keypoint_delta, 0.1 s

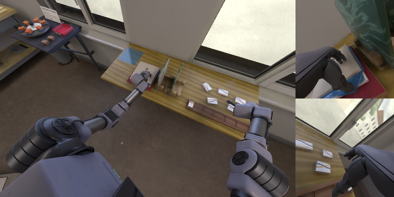R 652 647 213, 36 93 -1, 85 -32 41, 96, tips 15 -12 123, 26 105 124, 5 106 125, -16 106 122, -40 102 103. L -3 745 534, 8 98 17, -43 19 -88, 75, tips 15 -1 125, 25 -92 125, 5 -91 126, -11 -40 66, -27 -38 59. Base. Camera 797, 0 91 42, 100 0 0

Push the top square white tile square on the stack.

R500500500 L499501508502499503498501495t500499500i500500500m500500500r500500500l500500500 B500500500
